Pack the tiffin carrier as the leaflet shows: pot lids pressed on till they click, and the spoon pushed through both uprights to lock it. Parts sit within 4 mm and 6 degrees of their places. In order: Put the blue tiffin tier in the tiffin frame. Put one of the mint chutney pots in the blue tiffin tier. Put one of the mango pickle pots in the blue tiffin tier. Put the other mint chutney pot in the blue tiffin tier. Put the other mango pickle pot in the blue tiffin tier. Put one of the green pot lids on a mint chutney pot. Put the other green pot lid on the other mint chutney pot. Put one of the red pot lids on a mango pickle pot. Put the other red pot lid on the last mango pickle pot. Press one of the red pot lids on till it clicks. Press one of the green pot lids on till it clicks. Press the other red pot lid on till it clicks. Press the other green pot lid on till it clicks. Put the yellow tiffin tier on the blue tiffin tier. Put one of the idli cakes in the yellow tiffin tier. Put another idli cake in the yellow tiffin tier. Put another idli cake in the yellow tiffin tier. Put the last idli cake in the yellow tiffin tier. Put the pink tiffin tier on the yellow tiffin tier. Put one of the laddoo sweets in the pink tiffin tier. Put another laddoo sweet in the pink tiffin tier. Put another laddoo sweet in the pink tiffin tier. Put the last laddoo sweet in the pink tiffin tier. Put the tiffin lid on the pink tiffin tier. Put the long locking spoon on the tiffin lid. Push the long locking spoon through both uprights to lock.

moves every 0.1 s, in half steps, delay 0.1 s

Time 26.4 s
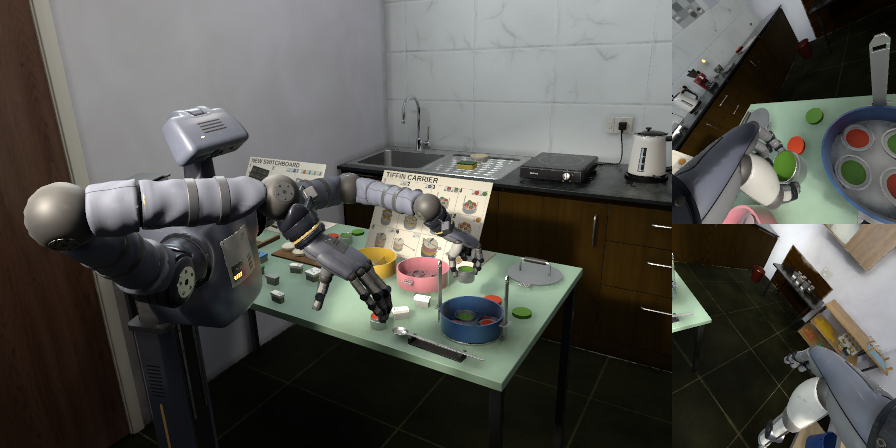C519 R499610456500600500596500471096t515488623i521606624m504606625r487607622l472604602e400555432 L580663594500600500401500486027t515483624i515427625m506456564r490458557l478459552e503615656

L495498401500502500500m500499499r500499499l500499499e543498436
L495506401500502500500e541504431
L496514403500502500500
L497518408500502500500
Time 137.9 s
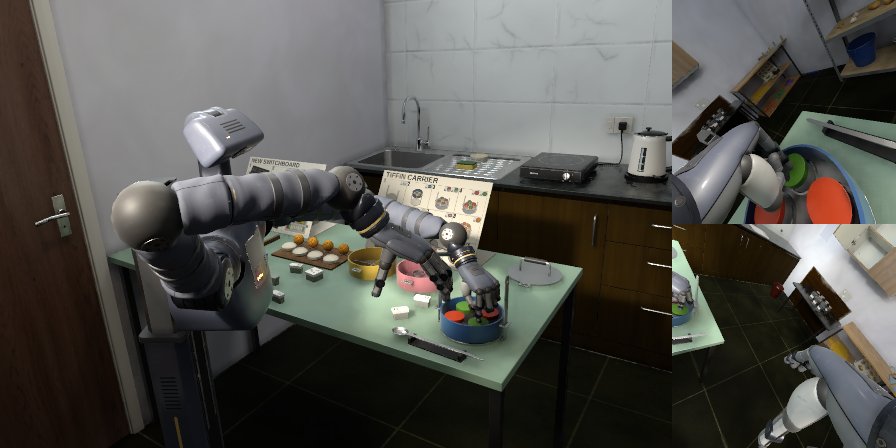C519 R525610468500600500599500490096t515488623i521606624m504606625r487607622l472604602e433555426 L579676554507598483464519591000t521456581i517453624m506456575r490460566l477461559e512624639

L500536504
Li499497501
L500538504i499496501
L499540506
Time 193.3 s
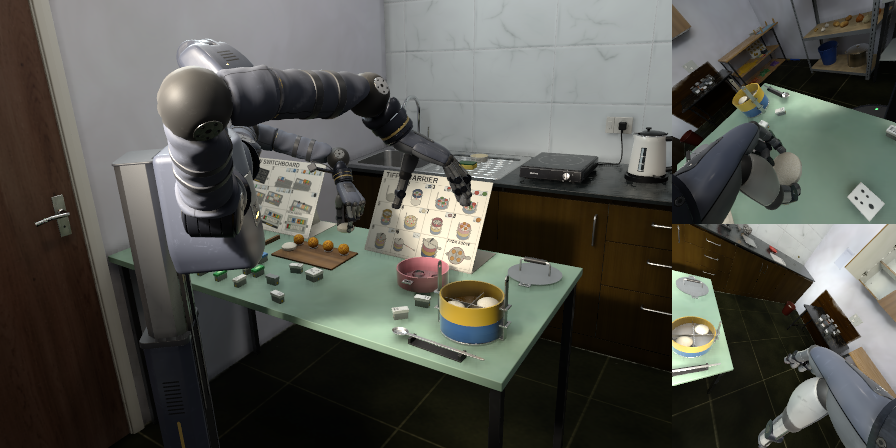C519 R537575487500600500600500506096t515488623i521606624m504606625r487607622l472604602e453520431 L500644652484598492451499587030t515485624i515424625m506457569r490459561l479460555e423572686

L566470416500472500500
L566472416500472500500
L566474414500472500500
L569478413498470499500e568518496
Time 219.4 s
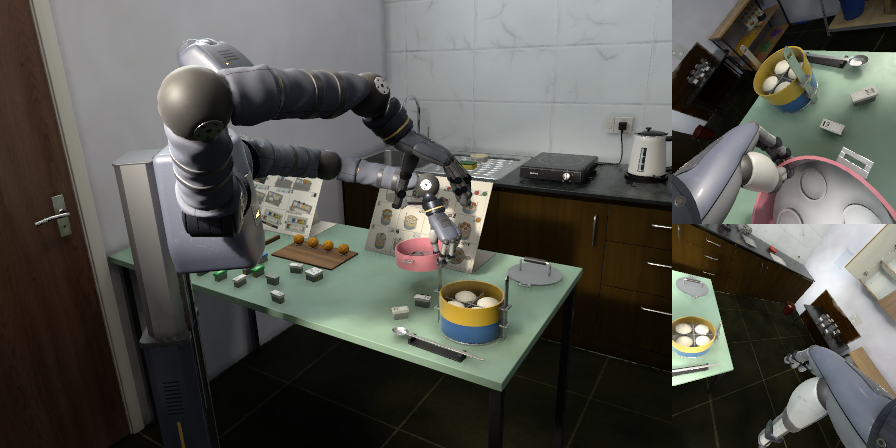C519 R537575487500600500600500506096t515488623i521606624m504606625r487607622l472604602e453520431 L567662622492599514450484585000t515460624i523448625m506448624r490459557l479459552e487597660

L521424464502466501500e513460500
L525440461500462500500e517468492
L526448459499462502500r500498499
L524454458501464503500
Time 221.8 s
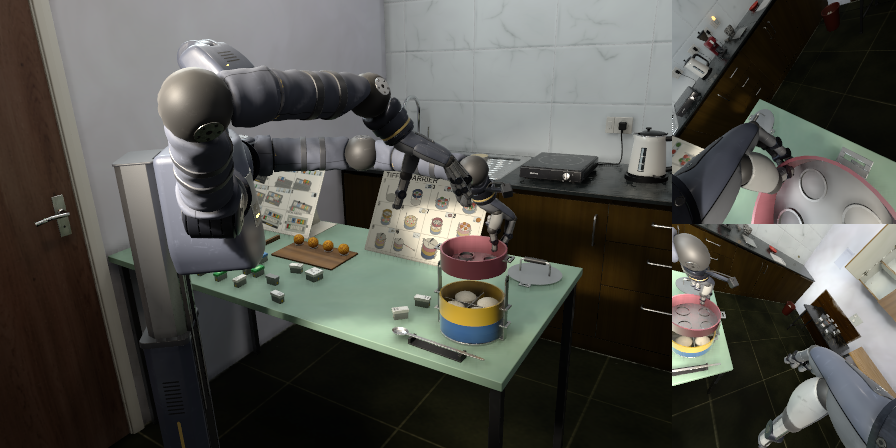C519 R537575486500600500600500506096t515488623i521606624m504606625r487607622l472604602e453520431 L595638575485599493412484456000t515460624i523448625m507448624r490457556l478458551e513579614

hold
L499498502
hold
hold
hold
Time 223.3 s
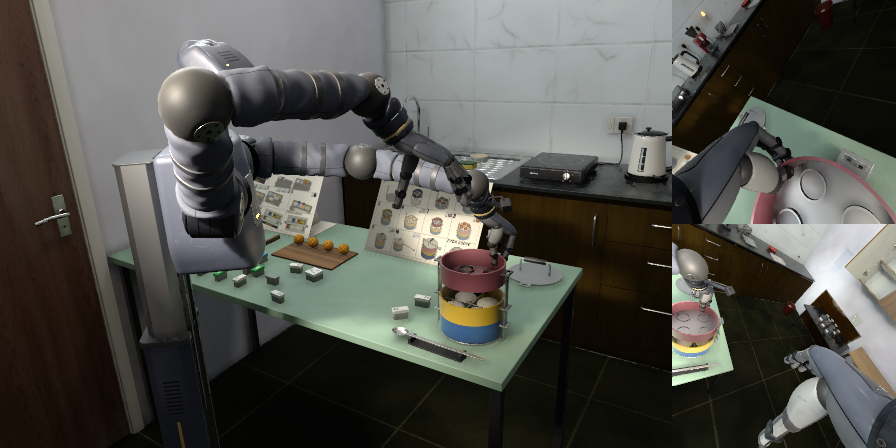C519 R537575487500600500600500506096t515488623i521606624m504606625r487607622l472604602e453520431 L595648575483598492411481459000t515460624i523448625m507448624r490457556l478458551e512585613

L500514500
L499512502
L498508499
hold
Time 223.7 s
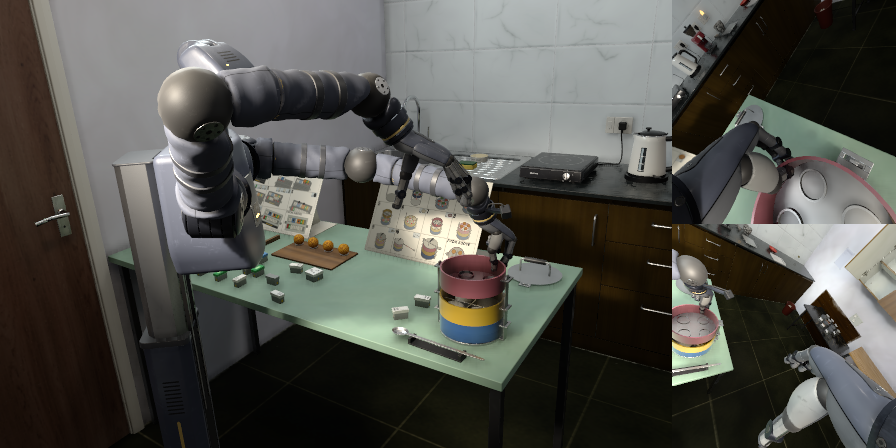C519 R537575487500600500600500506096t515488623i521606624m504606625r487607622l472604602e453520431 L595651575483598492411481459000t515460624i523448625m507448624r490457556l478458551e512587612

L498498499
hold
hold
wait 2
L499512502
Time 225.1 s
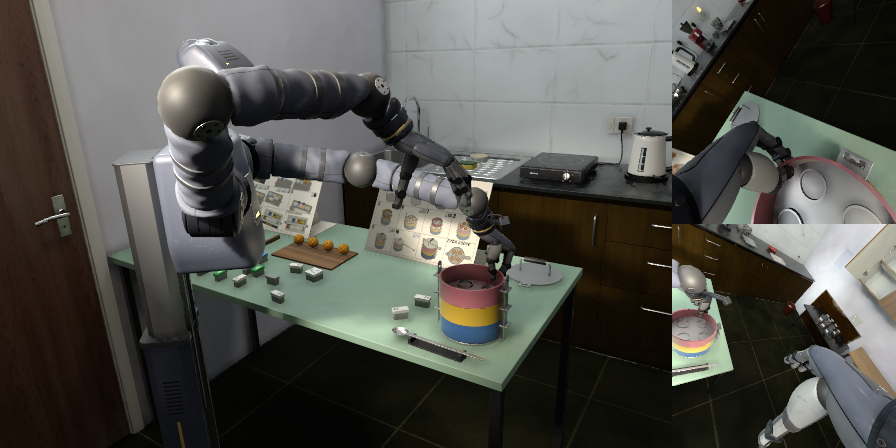C519 R537575487500600500600500506096t515488623i521606624m504606625r487607622l472604602e453520431 L594658575483598492411481459000t515460624i523448625m507448624r490457556l478458551e512590610

hold
hold
L500498500
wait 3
L500500500t502475489i497512495m499510495
Lt500501500i500501500m500501500
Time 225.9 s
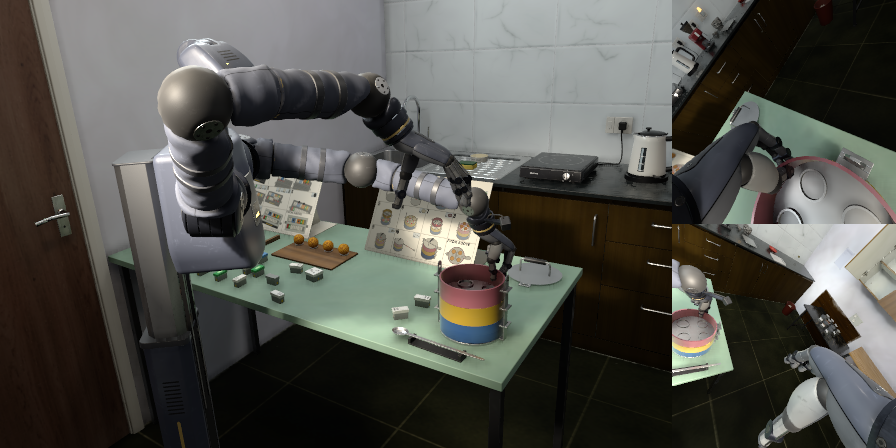C519 R537575487500600500600500506096t515488623i521606624m504606625r487607622l472604602e453520431 L595658575483598492411481459000t515460624i523448625m507448624r490457556l478458551e512590610

L498500499t500501500i500499500m500499500
L498500499500500500500t500502500i500497500m500497500
Lt500502500i500496500m500496500
Lt500507500i501491500m500491500r500501502l500501501
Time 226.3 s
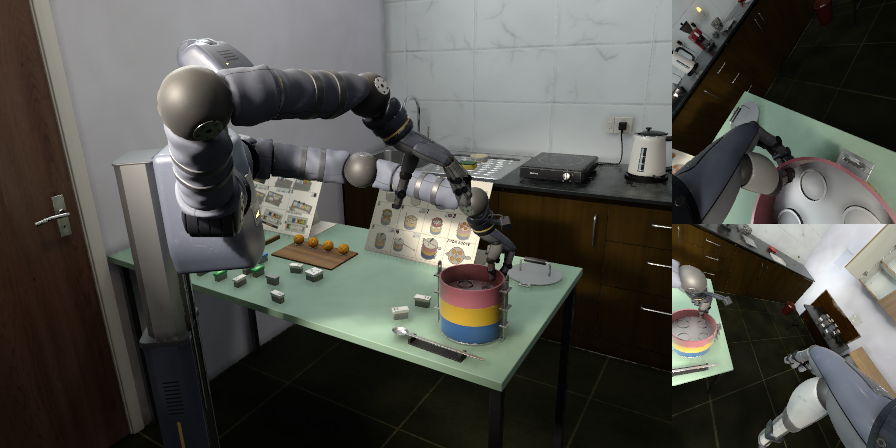C519 R537575487500600500600500506096t515488623i521606624m504606625r487607622l472604602e453520431 L594658575483598492411481459003t515464624i523446625m507446625r490457556l478458551e512590609

Lt500508500i500491500m499491500r500503503l500500503
Lt500505500r500502506l500501504
Lm499497501r500501504
Ll501503504
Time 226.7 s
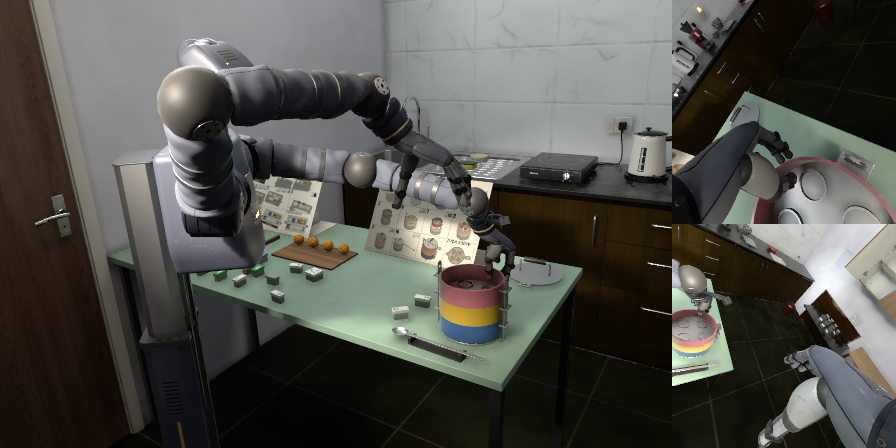C519 R537575487500600500600500506096t515488623i521606624m504606625r487607622l472604602e453520431 L594658575483598492411481459019t515471624i524437625m507436625r490460561l478459555e512590609

L500486500r500500502l501502503
L500462500l501501503
L489446515500498500500r500500502
L468448540501498498500r500500502
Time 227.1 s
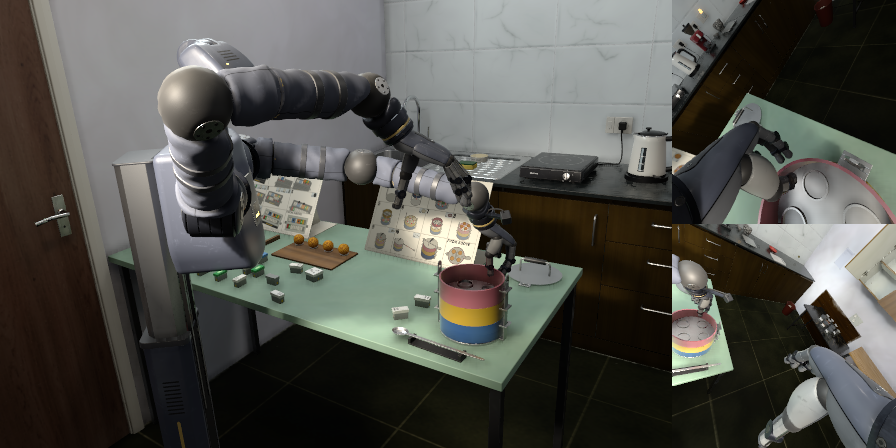C519 R537575486500600500600500506096t515488623i521606624m504606625r487607622l472604602e453520431 L594653575483598492411481459020t515471624i523436625m506436626r490460563l479461558e512588611

L452460566501496498500r500500502l500500501e479470612
L440476582501496498500r500500502e470476616
L434486586501496498500e461484612
L431492587501496498500e452486608
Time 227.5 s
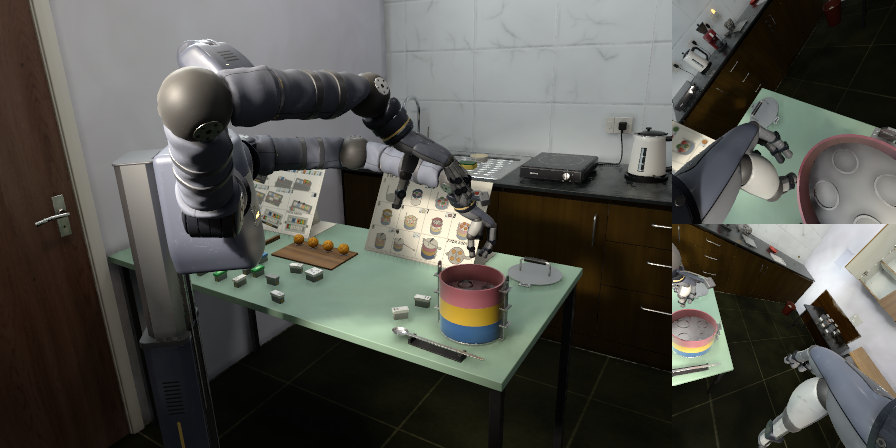C519 R537575487500600500600500506096t515488623i521606624m504606625r487607622l472604602e453520431 L584645589485599493412484456020t515471624i523436625m506436626r490460566l479461560e509582631

L432498585501494498500
L432506585503494499500
L434514586503496499500
L434522586503496499500
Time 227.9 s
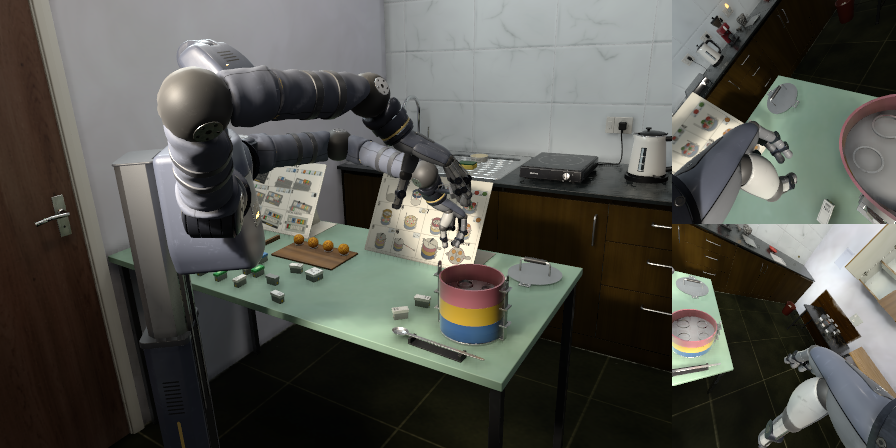C519 R537575486500600500600500506096t515488623i521606624m504606625r487607622l472604602e453520431 L569645608488599494413486453020t515471624i523436625m506436626r490460566l479461560e497580653

L434526584501496498500
L437532583501496498500e429504562
L439536580501496498500e431500554
L440534576503496499500
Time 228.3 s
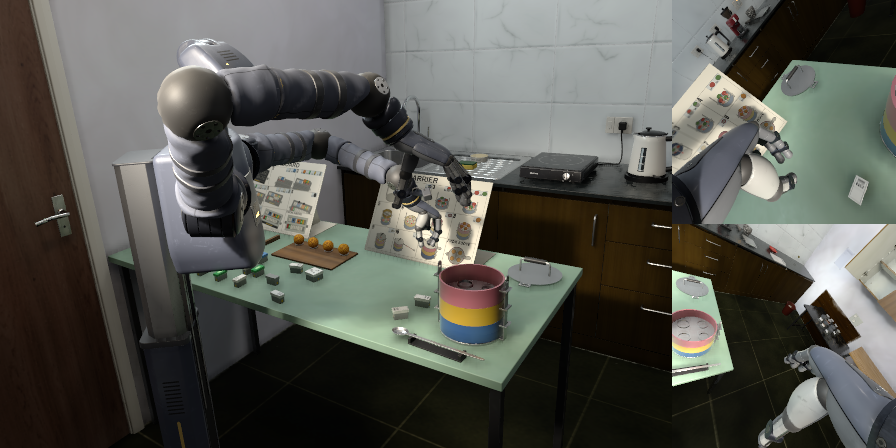C519 R537575487500600500600500506096t515488623i521606624m504606625r487607622l472604602e453520431 L556652626490599494414488450020t515471624i523436625m506436626r490460566l479461560e482582668

L448530564503496499500
L462524548501496498500
L478514529
hold
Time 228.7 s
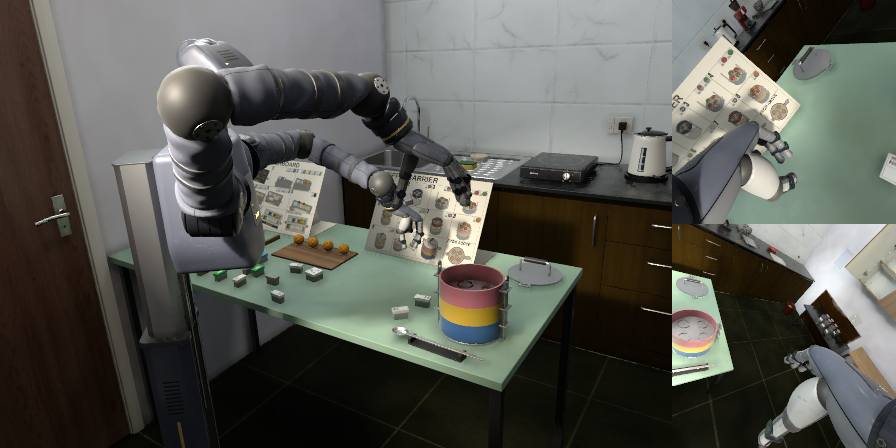C519 R537575487500600500600500506096t515488623i521606624m504606625r487607622l472604602e453520431 L546658639492600495416490447020t515471624i523436625m506436626r490460566l479461560e469583676

L499500502
hold
hold
Lt500501501i500497501m500501499
Lt499510502i499487503m499508494
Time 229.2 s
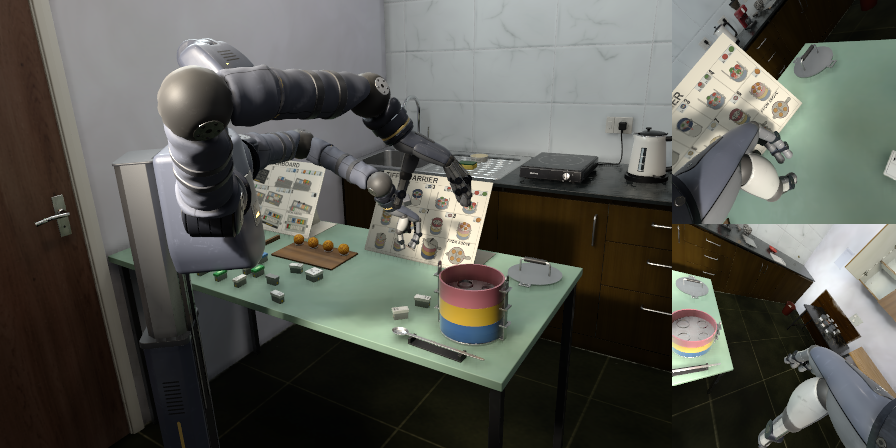C519 R537575486500600500600500506096t515488623i521606624m504606625r487607622l472604602e453520431 L545658639491600495416490447020t515471624i523436625m506436626r490460566l479461560e468583677

Lt500524502i497473502m499519477
Lt500534499i493467498m500519462
Lt501530496i493473495m501510460
Li495486496m501502477
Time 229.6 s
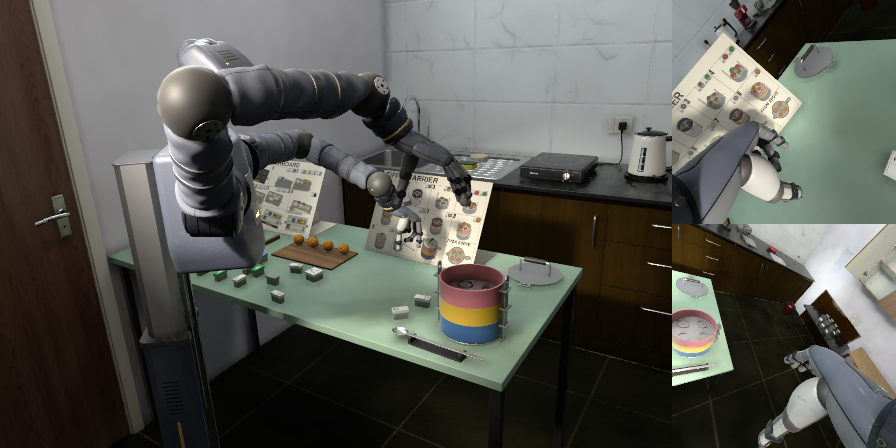C519 R537575487500600500600500506096t515488623i521606624m504606625r487607622l472604602e453520431 L545658639491600495416490447048t515494627i520408628m505455600r490460566l479461560e468583677

Lt500508498m500501492
Lm500500496
Lm500499497
L490502511t500486502i500508502
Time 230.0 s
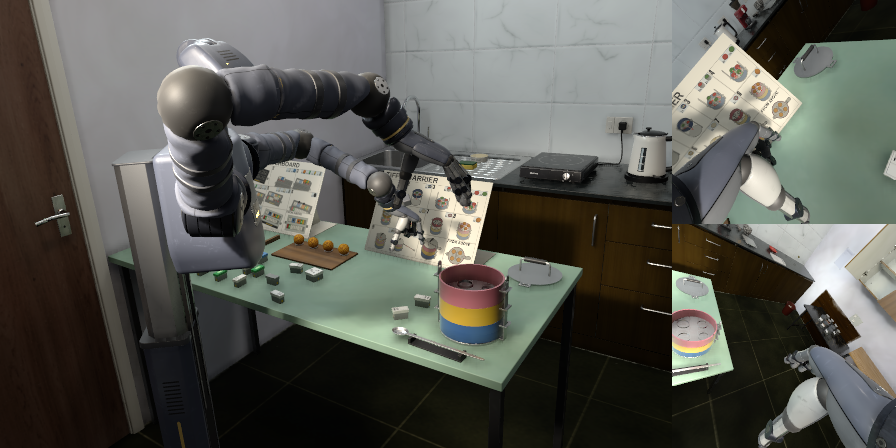C519 R537575487500600500600500506096t515488623i521606624m504606625r487607622l472604602e453520431 L545658639491600495416490447072t515513623i515394624m506458576r490460566l479461560e468583677

L477508531501498498500t500488502i500511502
L459512554502496496500t500488501i500513501
L444516573502496496500t500490500i500511500
L433520582503496499500t500491500i500510500
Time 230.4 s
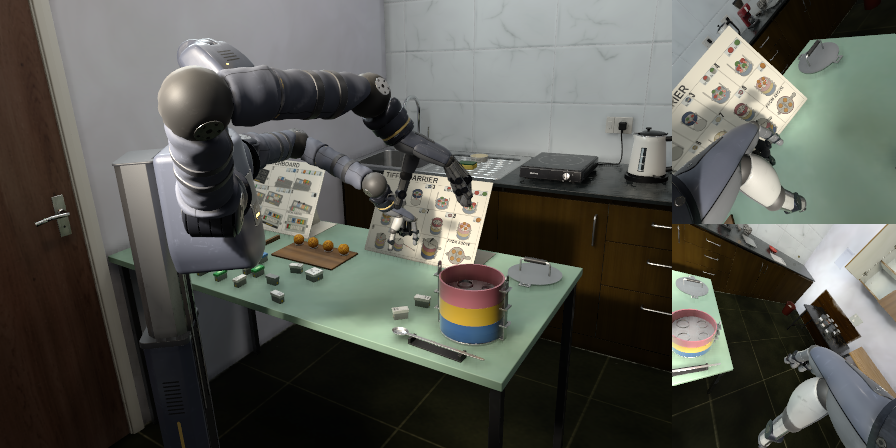C519 R537575486500600500600500506096t515488623i521606624m504606625r487607622l472604602e453520431 L541659645493600496416492446054t515500625i515406626m506456574r490460566l479461560e461582680

L432520585503496499500t500491500i500504500
L434520586502496496500t500490500i500511500m500500499r500500499l500500499
L434520586502494496500t500501500i500502500m501500500r499500500l500499500
L432520585502494496500t500502500i500501500m500500501
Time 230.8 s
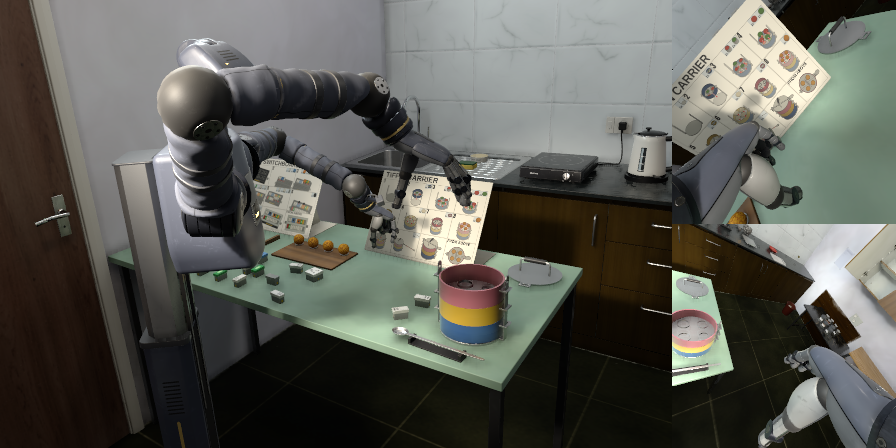C519 R537575487500600500600500506096t515488623i521606624m504606625r487607622l472604602e453520431 L527663664495600497418494444036t515488625i515417626m506456574r490460566l479461560e443580685

L434520586502496496500t500501499i500499499m500500501
L434520586502496496500
L434520586504496497500r501500500l500501500
L434520584503494499500e449484496
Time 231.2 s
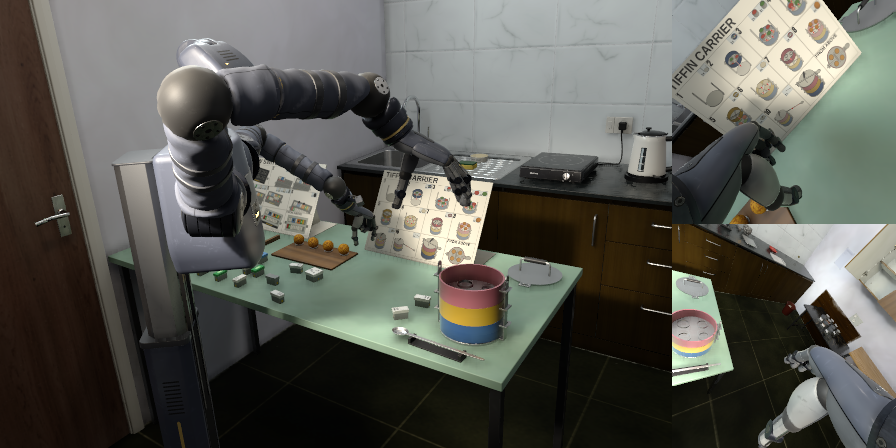C519 R537575487500600500600500506096t515488623i521606624m504606625r487607622l472604602e453520431 L512668682498600498420497441036t515488624i515419625m506456575r489460566l478460560e428576686

L438520581501494498500e453488496
L446516570502496496500e462490496
L460510552e477494498
L477506531501498498500
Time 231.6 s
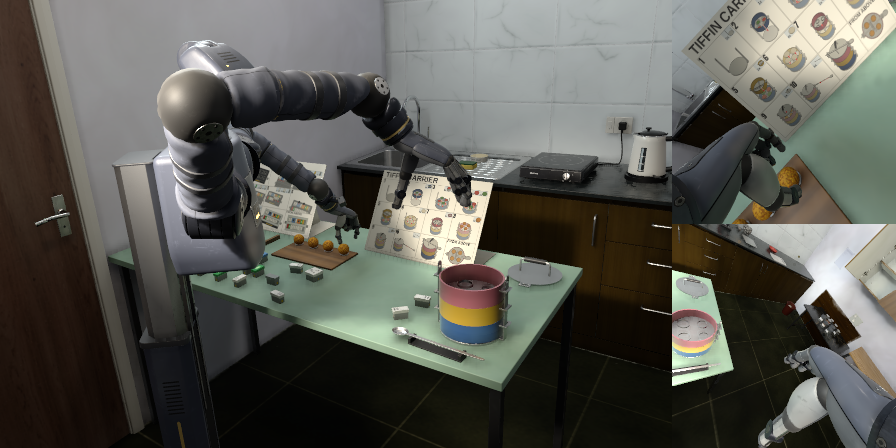C519 R537575487500600500600500506096t515488623i521606624m504606625r487607622l472604602e452520431 L499672699499600500422499438035t515488624i515419625m506456575r490460566l478461560e418573685

L490504513
hold
L500500500
hold
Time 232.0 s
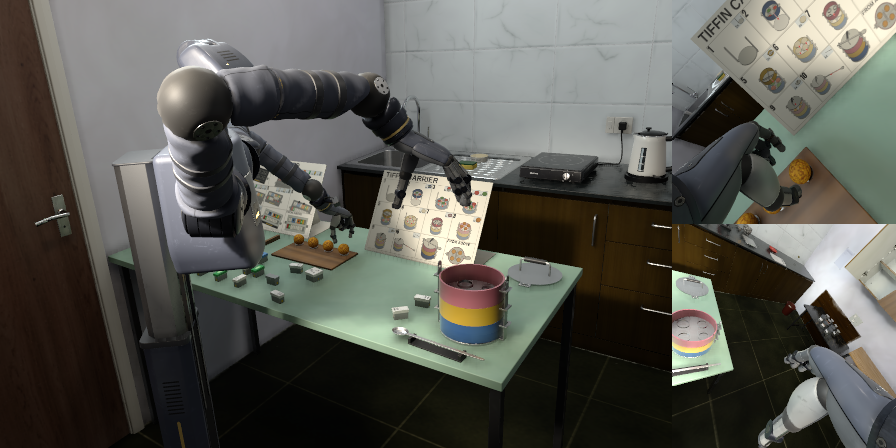C519 R537575487500600500600500506096t515488623i521606624m504606625r487607622l472604602e453520431 L496673703500600500422500437035t515488624i515419625m506456575r490460566l478461560e416572685

hold
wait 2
L500520500
L500542500t500496500i500504500
L500548500t500495500i500505500
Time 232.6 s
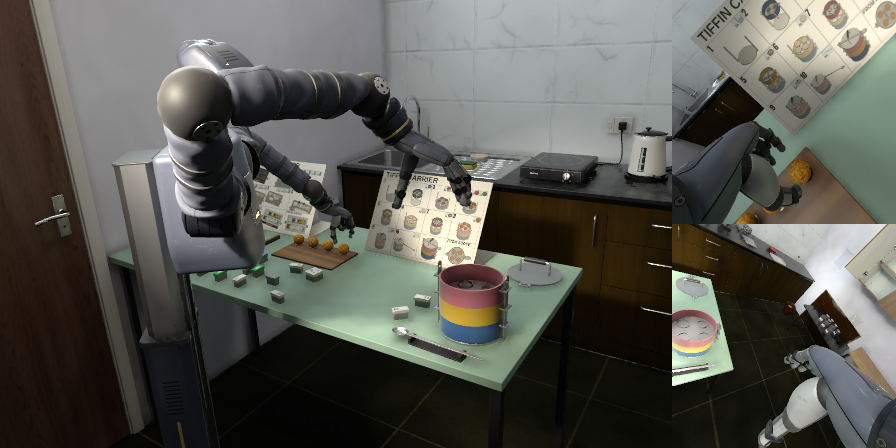C519 R537575487500600500600500506096t515488623i521606624m504606625r487607622l472604602e453520431 L496674704500600500422500437035t515488624i515419625m506456575r490460566l478461560e417573685

L500542500t500495500i500505500
L501524498t500496500i500504500
Lt500496500i500504500
Li500504500
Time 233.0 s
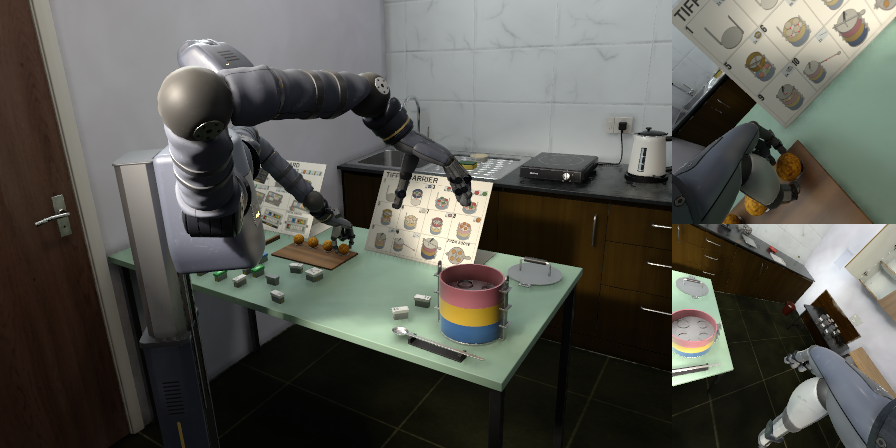C519 R537575487500600500600500506096t515488623i521606624m504606625r487607622l472604602e453520431 L496683703500600500422500437027t515482624i515425625m506456575r490460566l478461560e423575686

Lt500497500
Lt500496500i500503500
Lt499500500i500499500
Lt500497500i500503500m500500498r500500499l501499499
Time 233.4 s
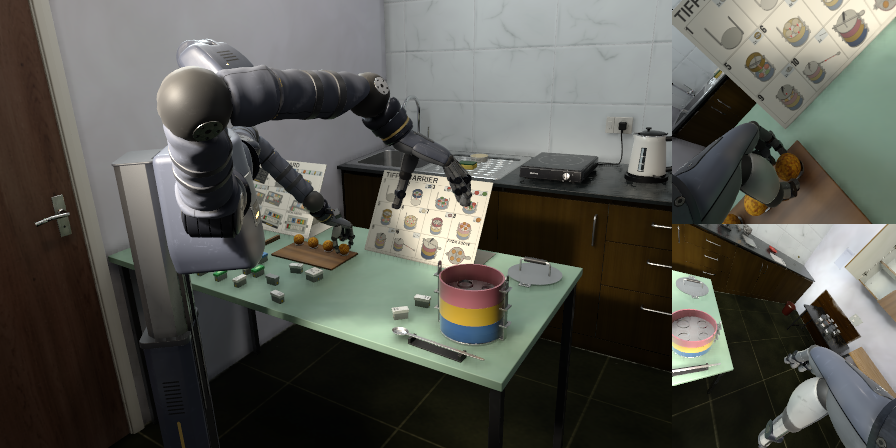C519 R537575487500600500600500506096t515488623i521606624m504606625r487607622l472604602e453520431 L496683703500600500422500437023t515480624i515428625m506456575r490460566l478461560e423575686

Lm500500497r500500497l501499498
Lt500496500i500504500m500500497l501500497
Lt500495499i500504499m500500497r500500497l500500497
L500496500i500505499m500500497
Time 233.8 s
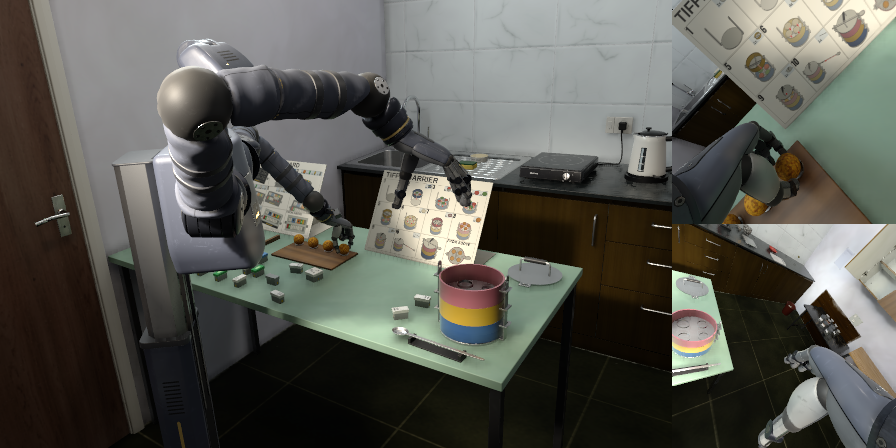C519 R537575487500600500600500506096t515488623i521606624m504606625r487607622l472604602e453520431 L496683703500600500422500437022t515479625i515428625m506456572r490460564l479461558e423575686

L500474500t500495499r499499498
L503450493l500499499
L514434469500504500500
L529430443500508500500
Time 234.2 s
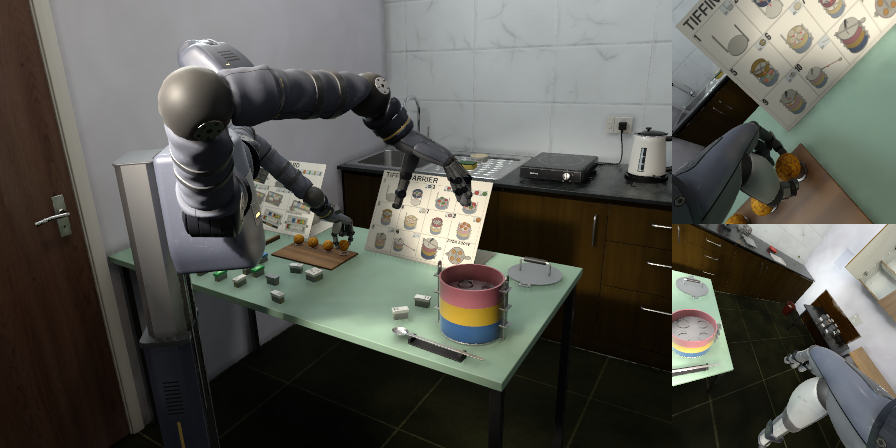C519 R537575487500600500600500506096t515488623i521606624m504606625r487607622l472604602e453520431 L497678703500600500422500437021t515479624i515428625m506456569r490459561l479460555e419574686

L542438425500508500500
L548450416500508500500
L549456413499510502500
L550456411499510502500
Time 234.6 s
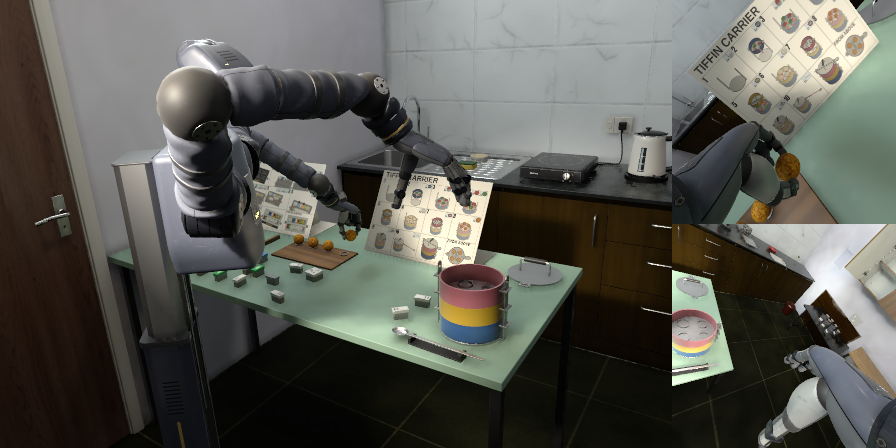C519 R537575486500600500600500506096t515488623i521606624m504606625r487607622l472604602e453520431 L504664688500600500419500442021t515479624i515428625m506456569r490459561l478460555e417572685

L550456411500510500500
L548456410500510500500
L548456410500510500500
L550456411500510500500
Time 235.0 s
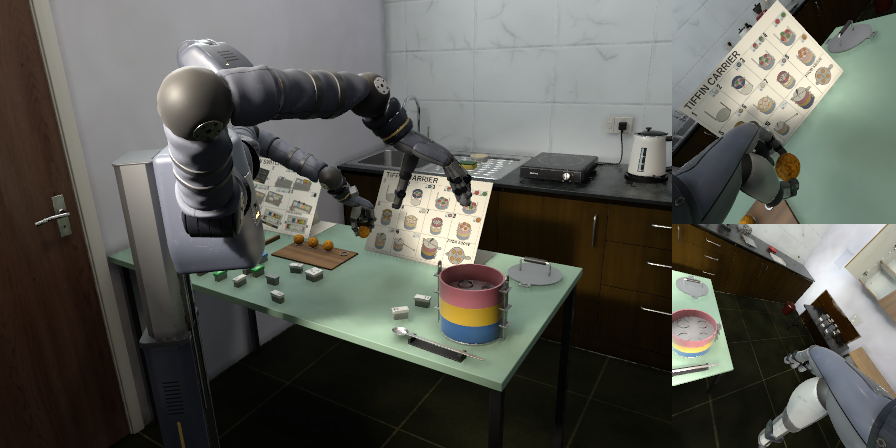C519 R537575487500600500600500506096t515488623i521606624m504606625r487607622l472604602e453520431 L515655669500600500415500448021t515479624i515428625m506456569r490459561l478460555e425575686

L550458411500510500500
L548462410500510500500e579508497
L549466408498512499500
L552468407500512500500
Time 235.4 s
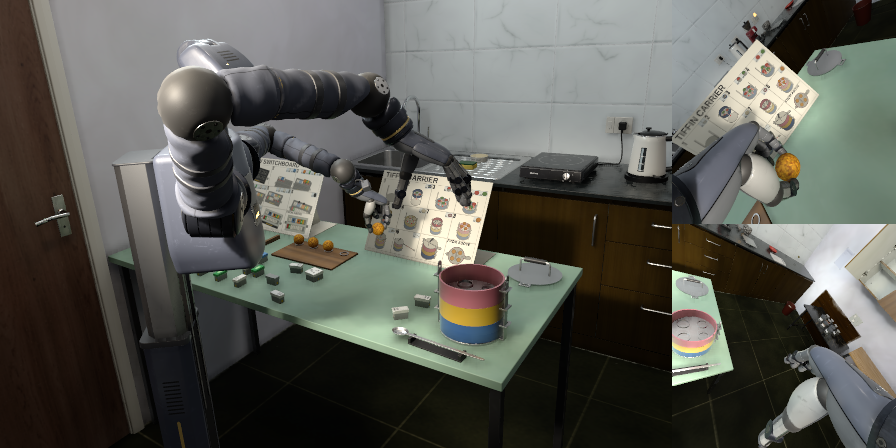C519 R537575487500600500600500506096t515488623i521606624m504606625r487607622l472604602e453520431 L525646650500600500411500454021t515479624i515428625m506456569r490459561l478460555e440578686

L552472407500510500500
L553474405500510500500
L551478405500510500500
L551482405498510499500e594500455
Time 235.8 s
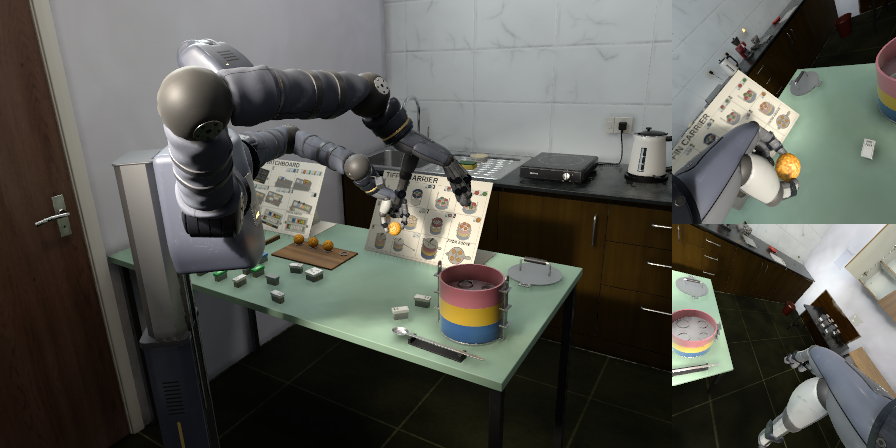C519 R537575487500600500600500506096t515488623i521606624m504606625r487607622l472604602e453520431 L537640630500600500408500462021t515479624i515428625m506456569r490459561l478460555e461579681

L553486405498512499500e591500447
L554490404500512500500e590500440
L552494403500510500500e587500432
L552496403500510500500
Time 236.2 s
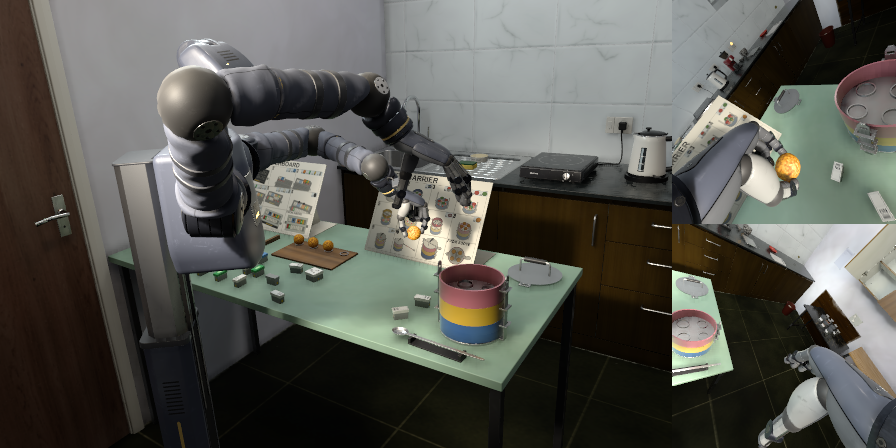C519 R537575487500600500600500506096t515488623i521606624m504606625r487607622l472604602e453520431 L548637609499600500405499470021t515479624i515428625m506456569r490459561l478460555e481579670

L552498403500512500500
L552502403499512497500
L554504404499510497500
L553504405500510500500t499495499m500500499e555502415
